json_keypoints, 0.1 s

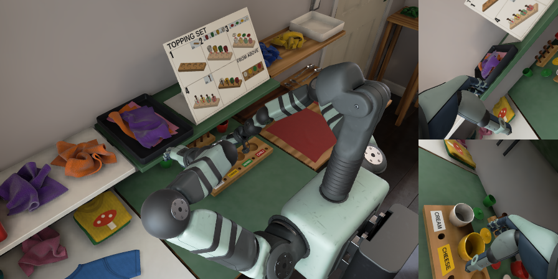R 577 -168 115, 1 1 -100, 88 47 1, 78, tips 13 -6 105, 18 85 106, 3 85 105, -11 85 102. L 452 158 389, 25 0 -97, -97 1 -25, 81, tips 12 8 104, 18 -86 105, 3 -87 105, -10 -87 103. Base. Camera -126 573 1165, 54 -49 -69, -68 -73 -1
{"right": {"points": [576.2, -169.5, 234.9, 533.9, -191.3, 114.3, 621.0, -145.5, 115.6], "thumb": [12.8, -5.9, 104.6], "index": [17.9, 85.2, 105.6], "middle": [3.4, 85.0, 105.4], "ring": [-11.0, 84.5, 102.3]}, "left": {"points": [422.4, 157.5, 505.5, 403.6, 158.0, 376.7, 501.1, 157.2, 401.8], "thumb": [12.5, 8.0, 103.7], "index": [17.6, -86.3, 104.9], "middle": [3.4, -87.1, 105.3], "ring": [-10.0, -86.9, 102.5]}, "base": [0.0, 0.0, 0.000]}

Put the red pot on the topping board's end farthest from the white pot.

{"right": {"points": [562.8, -173.1, 243.1, 524.9, -190.6, 121.1, 610.0, -150.5, 125.3], "thumb": [12.8, -4.9, 104.6], "index": [16.9, 85.2, 105.6], "middle": [3.4, 84.0, 105.4], "ring": [-11.0, 84.7, 102.2]}, "left": {"points": [422.1, 157.4, 505.6, 403.4, 158.0, 376.8, 500.8, 157.2, 401.9], "thumb": [12.5, 8.7, 104.2], "index": [17.7, -87.1, 105.3], "middle": [3.3, -87.6, 105.3]}}
